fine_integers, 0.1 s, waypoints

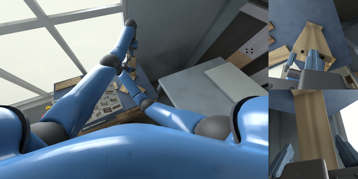R 668 13 1040, 71 -32 -63, 42 91 0, 94. L 711 -4 1144, 1 0 -100, -28 -96 0, 0. Base. Head -2 62. Camera 85 -2 1677, 47 -2 -88, -4 -100 0
66773,1270,103979,4827,22075,-2308,9400,71125,-438,114392,31094,-4398,160,0,0,0,0,-398,10822

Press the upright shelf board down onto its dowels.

66795,1241,103846,4813,22169,-2327,9400,71269,-678,112065,31127,-4411,24,10,2,1,-2,-333,10792
